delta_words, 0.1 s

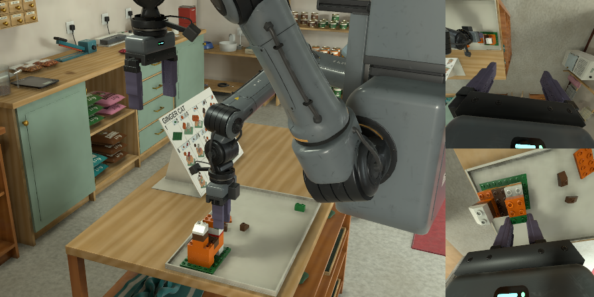R 0 716 1224, 0 100 0, 40 0 92, 30. L -136 298 991, 0 100 0, -53 0 -85, 94. Base. Camera 831, 0 38 92, 100 0 0

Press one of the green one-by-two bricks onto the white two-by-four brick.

R open 15 L right 0 B500500500
